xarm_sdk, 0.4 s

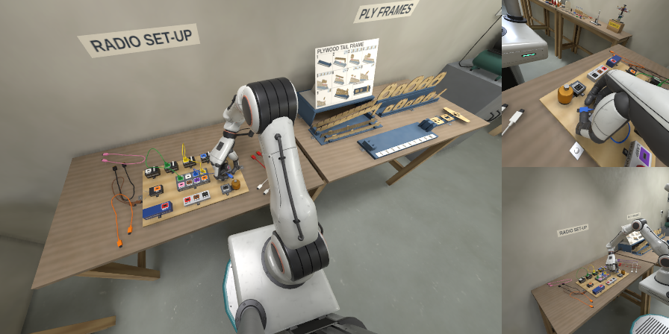R 470 127 15, -30 -14 -94, -48 88 3, 8, tips 25 46 154, 25 88 156, 9 61 104, -14 57 92, -30 55 83. Base. Camera 12 139 714, 57 -15 -81, -25 -97 0
arm.set_servo_cartesian([470.4, 127.1, 15.0, 178.4, -19.5, -151.0])
arm.set_gripper_position(47)
arm.move_thumb(24.6, 45.9, 154.1)
arm.move_index(25.1, 88.1, 156.4)
arm.move_middle(8.8, 61.5, 103.7)
arm.move_ring(-14.1, 57.1, 92.3)
arm.move_little(-29.9, 55.4, 83.5)
base.move(0.0, 0.0, 0.0)

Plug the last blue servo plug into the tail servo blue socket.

arm.set_servo_cartesian([469.1, 125.3, 10.8, 177.0, -21.1, -145.1])
arm.set_gripper_position(29)
arm.move_thumb(24.6, 46.9, 153.1)
arm.move_index(25.0, 84.1, 155.4)
arm.move_middle(8.9, 61.9, 98.4)
arm.move_ring(-14.1, 57.4, 87.7)
arm.move_little(-29.4, 56.8, 78.6)
